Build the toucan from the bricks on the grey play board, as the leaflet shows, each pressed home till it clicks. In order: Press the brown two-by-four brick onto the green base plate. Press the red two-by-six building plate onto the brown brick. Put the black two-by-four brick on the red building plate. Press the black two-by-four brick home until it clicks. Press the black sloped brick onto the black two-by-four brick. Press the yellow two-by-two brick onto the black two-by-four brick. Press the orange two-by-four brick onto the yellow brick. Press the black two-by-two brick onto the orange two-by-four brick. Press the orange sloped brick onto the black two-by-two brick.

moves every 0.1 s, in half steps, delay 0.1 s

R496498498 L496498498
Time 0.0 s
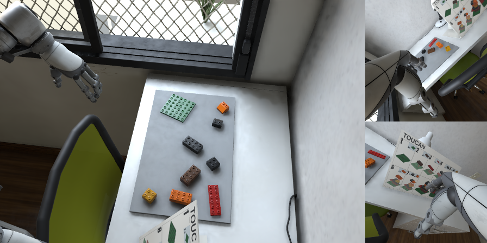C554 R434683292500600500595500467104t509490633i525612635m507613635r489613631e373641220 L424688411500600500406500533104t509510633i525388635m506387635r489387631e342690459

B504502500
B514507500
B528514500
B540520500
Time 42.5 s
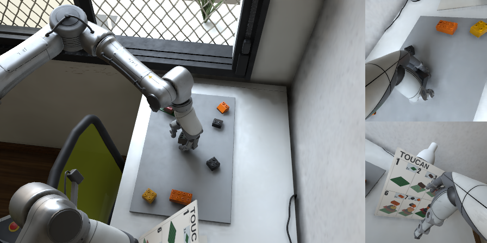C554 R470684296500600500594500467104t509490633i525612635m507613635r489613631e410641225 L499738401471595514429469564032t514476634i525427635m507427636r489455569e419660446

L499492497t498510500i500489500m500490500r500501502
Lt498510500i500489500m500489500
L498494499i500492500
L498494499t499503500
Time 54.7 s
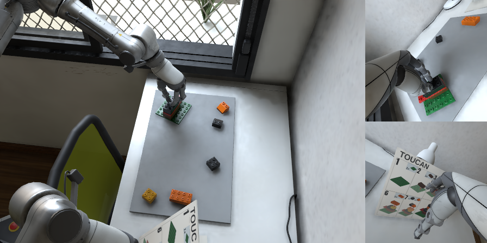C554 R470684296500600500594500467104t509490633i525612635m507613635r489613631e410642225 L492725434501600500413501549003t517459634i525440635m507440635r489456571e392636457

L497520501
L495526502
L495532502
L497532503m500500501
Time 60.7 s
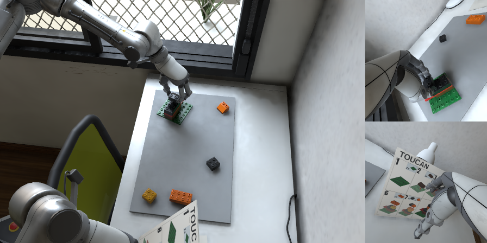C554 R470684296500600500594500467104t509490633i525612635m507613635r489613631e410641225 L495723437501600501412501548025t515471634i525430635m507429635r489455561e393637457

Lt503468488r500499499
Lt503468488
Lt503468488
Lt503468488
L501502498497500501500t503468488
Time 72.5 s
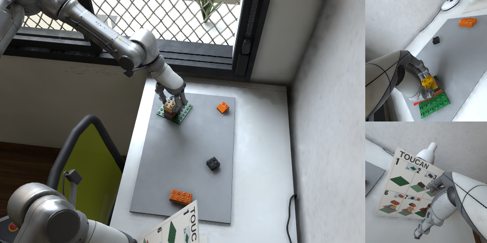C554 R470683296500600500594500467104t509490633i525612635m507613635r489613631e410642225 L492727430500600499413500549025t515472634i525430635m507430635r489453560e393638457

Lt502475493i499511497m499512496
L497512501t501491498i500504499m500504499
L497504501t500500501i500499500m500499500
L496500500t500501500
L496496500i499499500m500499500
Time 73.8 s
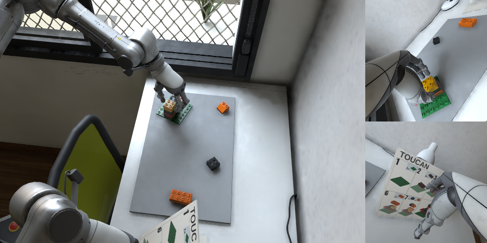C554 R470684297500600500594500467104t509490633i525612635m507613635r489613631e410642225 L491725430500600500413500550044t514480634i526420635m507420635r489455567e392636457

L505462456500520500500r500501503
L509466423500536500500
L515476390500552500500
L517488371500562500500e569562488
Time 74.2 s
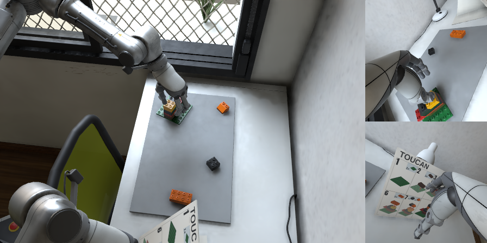C554 R470684296500600500594500467104t509490633i525612635m507613635r489613631e410642225 L493718419501600500424500565044t514480634i526419635m507420635r489456571e393637456

L516504362499566502500e588574476
L517516361499566502500e598580463
L517528361500564500500e605582449
L519530361498566499500
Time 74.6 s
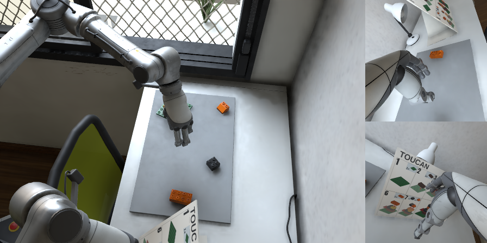C554 R470684297500600500594500467104t509490633i525612635m507613635r489613631e410642225 L497720391500600501461499592044t514480634i526419635m507420635r489456571e409650452

L517532361498566499500
L516532364500564500500
L515532381500556500500
L511530404500544500500
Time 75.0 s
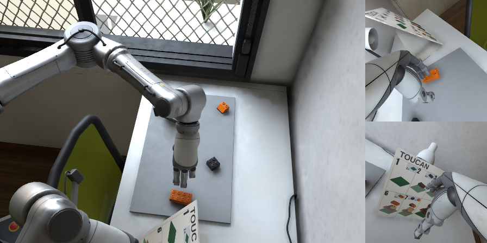C554 R470684296500600500594500467104t509490633i525612635m507613635r489613631e410642225 L501727363500600500507500600044t514480634i526419635m507420635r489456571e430666436

L506524439500528500500
L500514471501512498500
L497506492499504497500
hold
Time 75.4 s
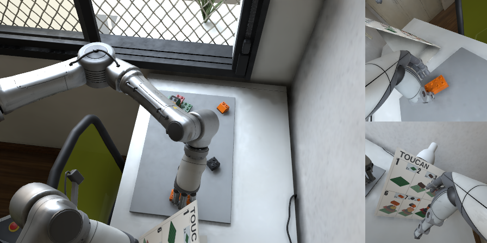C554 R470684296500600500594500467104t509490633i525612635m507613635r489613631e410641225 L502732352500600500525500597044t514480634i526419635m507420635r489456571e440674424

L498498499
hold
L498500499
L500512500502498501500e504504491
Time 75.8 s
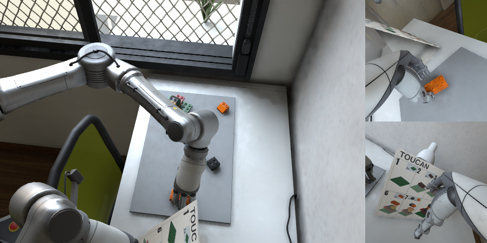C554 R470684296500600500594500467104t509490633i525612635m507613635r489613631e410642225 L502732352500600500525500597044t514480634i526419635m507420635r489456571e440674424

L501524498t500499500m500501500e506510487
L501528498t501496500i500504500m500504500e506514487
L497524497e504512491
L496512498t501496500m500504500e503510493
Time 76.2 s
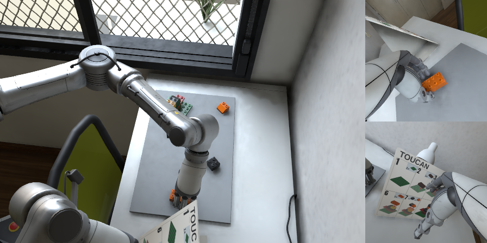C554 R470684296500600500594500467104t509490633i525612635m507613635r489613631e410641225 L503738352499600500524500597040t514478634i526421635m507422635r489456571e440675423

Lt500497500i500504500m500504500
Lt500497500m500504500
L498498499t500497500i500503500m500504500
Lt500497500i500503500m500504500
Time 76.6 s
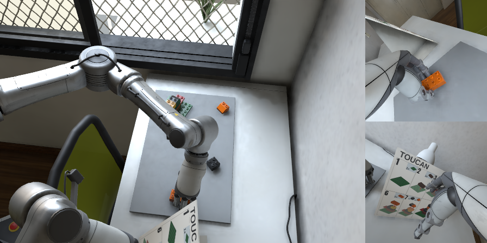C554 R470684297500600500594500467104t509490633i525612635m507613635r489613631e410641225 L503739352500600500525500597031t515474634i525426635m507427635r489456571e440676422

L497496501500498500500t501497500i500503500m500499500
L495486515500490500500t500501500i500504500m500499500
L492476538501482498500t500496499i500501500m500503499
L487462571501466498500t501483496i499506498m499509497r500500498
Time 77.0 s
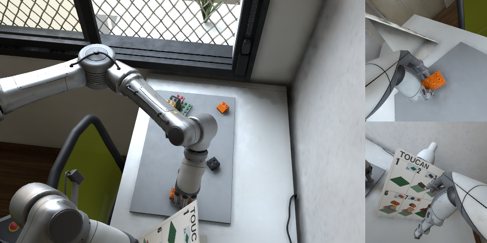C554 R470684296500600500595500467104t509490633i525612635m507613635r489613631e410641225 L503737354500600500520500598030t515474634i526428635m507427635r489456571e439676424

L483450600500452500500t503471491i498511496m499514495r500500497
L480444621498444499500t503468489i498514495m499515494r500500497e420434589
L478444624498442499500t503469489i498515496m500516494r500500497e412428581
L479446624500440500500t503470489r500500497e412426568
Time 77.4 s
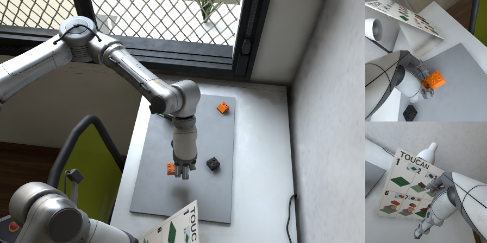C554 R470683297500600500595500467104t509490633i525612635m507613635r489613631e410641225 L500728376500600500486500599026t515471634i525429635m506429635r489456568e426665441

L480446625500440500500t503470489r500500497e412424554
L480450627500440500500t503470489r500499497e416422541
L480456627500440500500t502470489i498515495r500499497
L480472627500440500500t502470489r500499497
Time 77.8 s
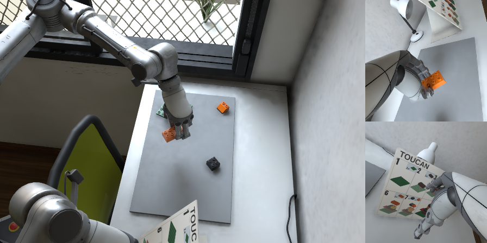C554 R470684296500600500594500467104t509490633i525612635m507613635r489613631e410642225 L496718402500600500445500583026t515470634i525429635m507429635r489456564e407648453

L479490622500442500500t502470489r500499497
L482504608500448500500t502470489
L484510587502458501500t502470489r500499498
L490512555502474501500t502470489r500499499
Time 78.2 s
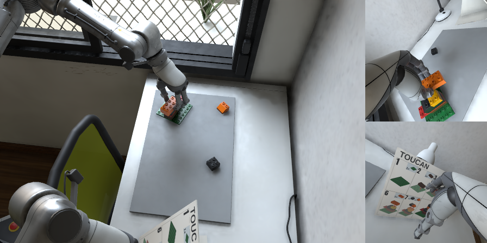C554 R470684297500600500594500467104t509490633i525612635m507613635r489613631e410641225 L493716426500600499417500555026t515470634i525429635m507429635r489455561e393635456

L494510523502488501500t502470489
L497504507t502470489
Lt502470489
L498496499501500498500t502470489
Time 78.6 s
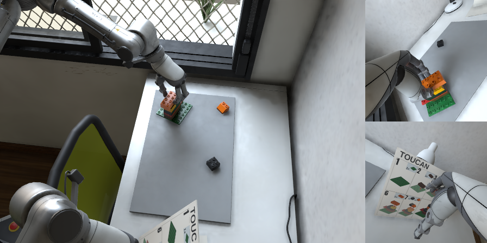C554 R470684296500600500594500467104t509490633i525612635m507613635r489613631e410642225 L492718432499600500412499548026t515470634i525429635m507429635r489454560e390633456

Lt502470489
L496498498t502470489
Lt502470489
Lt502470489
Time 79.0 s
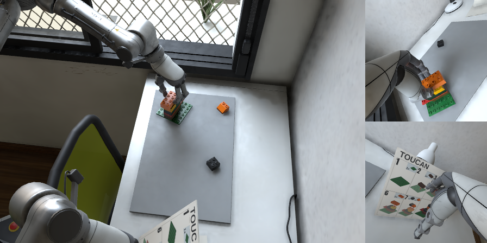C554 R470684297500600500594500467104t509490633i525612635m507613635r489613631e410641225 L492718432500600500412500548026t515470634i525429635m507429635r489454560e390633456

L500504500499500502500t502470489
L499510502497502503500t502470489
L499512502t502470489
L498508499499500502500t502470489
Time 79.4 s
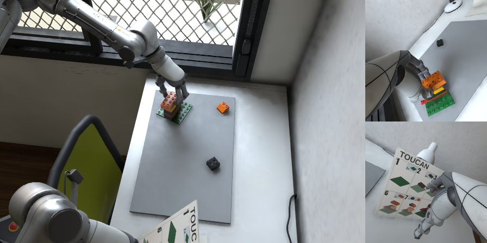C554 R470684296500600500594500467104t509490633i525612635m507613635r489613631e410641225 L492720432499600499413500549026t515470634i525429635m507429635r489454560e391634456

L497504501t502470489
L499504502t502470489
L499510502t502470489
L498516499t502470489
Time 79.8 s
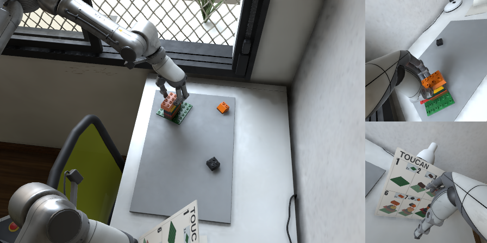C554 R470683296500600500594500467104t509490633i525612635m507613635r489613631e410641225 L492721432498600499412499548025t515471634i525429635m508429635r489454560e392635457

L498524499t502470489i499514496
L496528498t502470489
Lt503469489
Lt503469489
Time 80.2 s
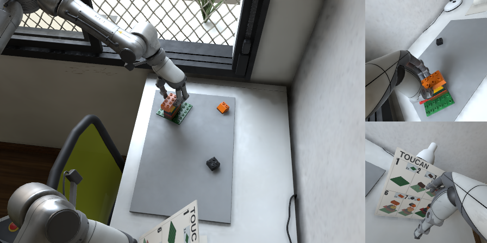C554 R469683296500600500594500467104t509490633i525612635m507613635r489613631e410642225 L492722432499600499412500548025t515471634i526430635m508430634r489454560e392636457

Lt503469489
Lt503469489
Lt502476492i498510497m499511496
L496512500t501492498i499503499m500504499
L496504500t500501500i500499500m500500501
L496498500m500499500
L496494498
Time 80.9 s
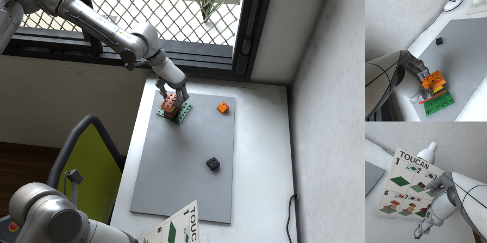C554 R470684296500600500594500467104t509490633i525612635m507613635r489613631e410642225 L492722432498600499412499548028t515473633i526429635m508429635r489454560e392636457

L496492498t500501500i500499500m500500499
Lt500502500i500497500m500498500
Lt499506500i500492500m500493500r500501503
L498494499m499492500r500501506
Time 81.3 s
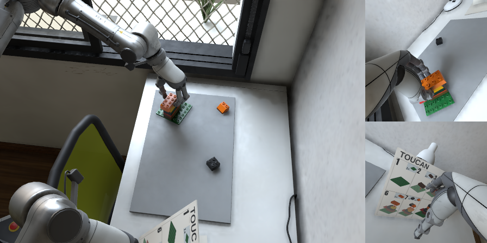C554 R470683297500600500595500467104t509490633i525612635m507613635r489613631e410641225 L492722432498600499412499548031t514475634i526427635m508427634r489454560e392636457

L496486498501500498500r500501507
L497476497502500496500t500501500m499498500r500501506
L499470493503502497500m500500501r500501505
L506468487503504499500m500500501r500501504
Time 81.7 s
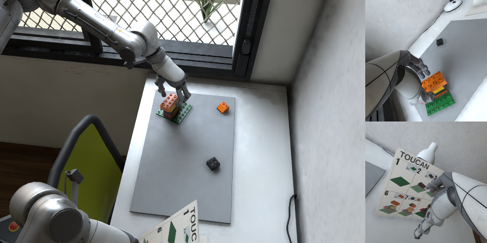C554 R470684297500600500595500467104t509490633i525612635m507613635r489613631e410641225 L492720432499600499412500548044t514480634i526420635m507419634r489455567e391634456

L520478465500510500500
L539490439498516499500
L557498414500522500500
L568500399501526498500
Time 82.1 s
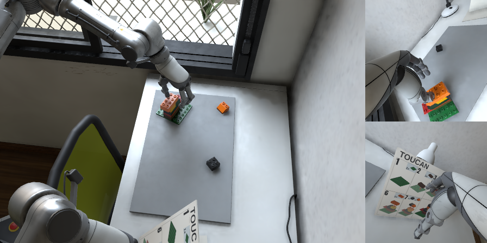C554 R470683296500600500594500467104t509490633i525612635m507613635r489613631e410641225 L497716425500600500416500554044t514480634i526420635m507419635r489456571e395638456

L574508391501528498500e596580467
L573520388501528498500
L573534388501528498500
L569546393500528500500
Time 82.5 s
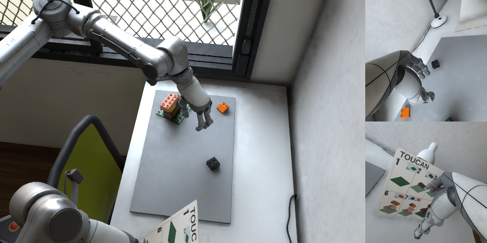C554 R470684297500600500595500467104t509490633i525612635m507613635r489613631e410641225 L512718404499600500428499570044t514480634i526420635m507419635r489456571e413653450

L560552407498526499500
L548550423499520497500
L529540452502512496500
L512526479
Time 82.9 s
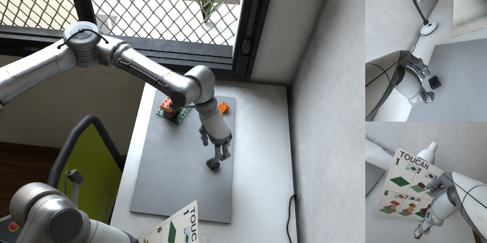C554 R470684296500600500594500467104t509490633i525612635m507613635r489613631e410641225 L525729384499600500442499582044t514480634i526420635m507419635r489456571e431668436

L502510496499502497500
hold
L496498498
hold
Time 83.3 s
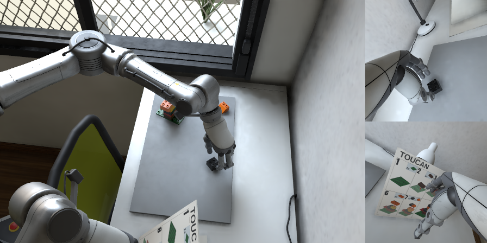C554 R470683297500600500595500467104t509490633i525612635m507613635r489613631e410641225 L527732381500600500444500583044t514480634i526420635m507419635r489456571e433671433

L496500498
L496512498502498501500
L495526498t500499501m500502500
L495530498500498500500t501496501i499504501m500505500
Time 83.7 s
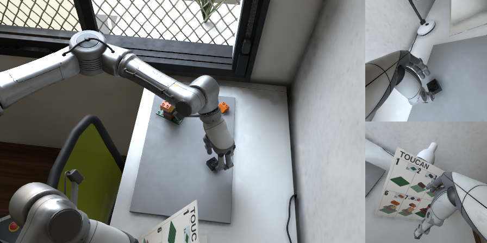C554 R470684296500600500594500467104t509490633i525612635m507613635r489613631e410641225 L527733381500600500444500583044t514480634i526420635m507419635r489456571e433672433

L496524498t501495500m500505500
L497514501t501494500m500505500
Lt501494500i500505500m500505500
Li500506500m500505500
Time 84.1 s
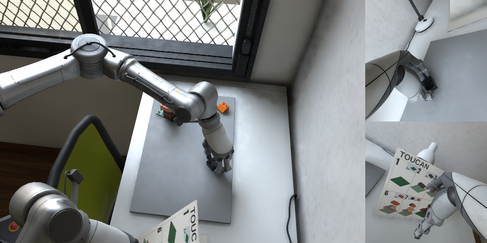C554 R470684297500600500594500467104t509490633i525612635m507613635r489613631e410641225 L527739381499600500443499582034t514475634i525424636m507425635r489456571e433674433

Lt501495500i500506500m500505500
Lt500498499i500502499m500501499
L496494500t501486496i499506498m500506497r500500499
L487476514501496498500t503474491i499511496m499511495r500500497e492482512
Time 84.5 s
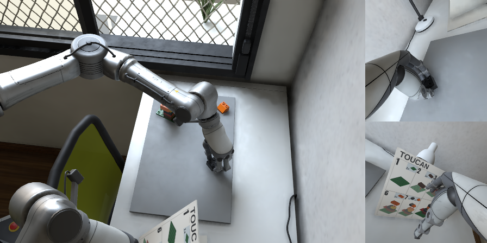C554 R470684296500600500594500467104t509490633i525612635m507613635r489613631e410641225 L527739381500600500443500582029t515473635i525428636m507428636r489456571e433674433

L476452533501492498500t504466488i498516495m499516494e475464530
L457422562500484500500t503468488r500500497e454442552
L439404586500478500500t503469489i498517495r500500497
L427402603500474500500t503469489r500500497
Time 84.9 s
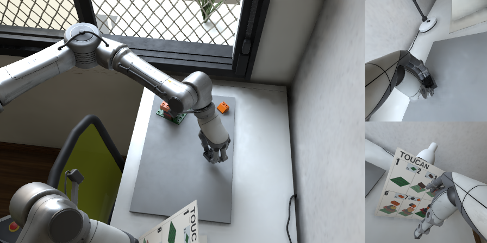C554 R470684297500600500595500467104t509490633i525612635m507613635r489613631e410641225 L522731388500600501438500579026t515470634i525428635m507428635r489456568e427666440

L424416608499472502500t503469488r500500497
L426448609499472502500t503468488i498516495r500499497
L426478609499472502500t503468488r500499497
L427494607499472502500t503468488r500499497
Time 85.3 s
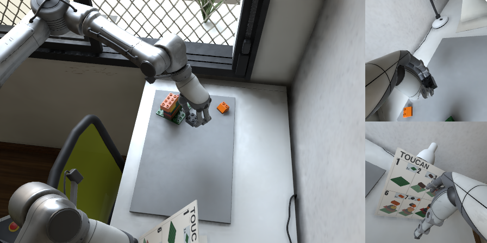C554 R470683297500600500595500467104t509490633i525612635m507613635r489613631e410642225 L508714410501600501424500565025t515470634i526429635m507428635r489456564e407648453

L433496599499474502500t503468488
L446496574499482502500t503468488r500499498
L465496548500488500500t503468488
L483498523502494501500t503468488r500499499
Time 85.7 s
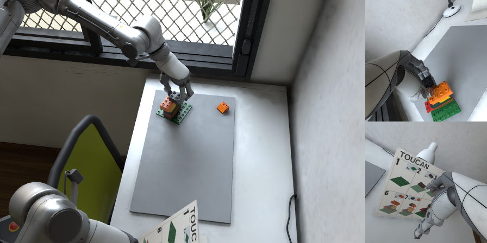C554 R470683297500600500594500467104t509490633i525612635m507613635r489613631e410642225 L495714430501600500414501551025t515470634i526429635m507428635r489455561e391634456

Lt503468488
Lt503468488
Lt503468488
L496498498t503468488
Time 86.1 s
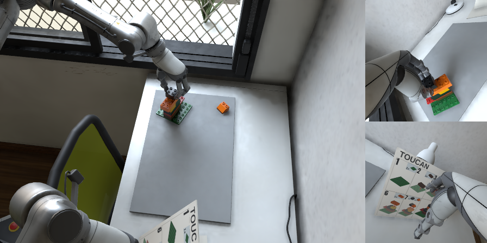C554 R470684296500600500594500467104t509490633i525612635m507613635r489613631e410642225 L493714433500600501413500548025t515470634i526429635m507428635r489454560e390632456

L494504499499502502500t503468488
L494510499499504502500t503468488
L496510498t503468488
L498508499t503468488
